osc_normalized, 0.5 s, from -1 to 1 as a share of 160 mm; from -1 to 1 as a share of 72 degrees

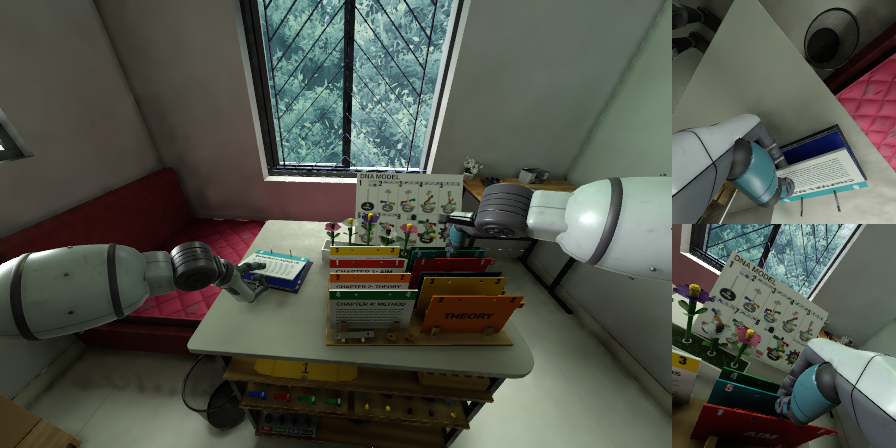R 753 -335 160, 10 -3 -99, 95 -28 11, 0, tips 21 49 153, 25 65 155, 9 54 84. L 773 234 58, 90 -33 -29, 36 21 91, 3, tips 22 -42 153, 23 -77 155, 9 -54 91. Base. Head 0 32. Camera 243 0 571, 85 0 -53, 0 -100 0

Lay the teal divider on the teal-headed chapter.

[0.006, 0.000, 0.499, 0.000, 0.000, 0.000, 1.00, 0.000, 0.000, 0.000, 0.000, 0.000, 0.000, 0.002, 0.006, -0.025, -0.131, 0.038, -0.028, 0.038, 0.135, 0.000, 0.91, -0.006, 0.020, 0.000, -0.006, -0.003, -0.005, 0.000, 0.002, 0.007, 0.000, 0.000, 0.000, 0.000, 0.000]
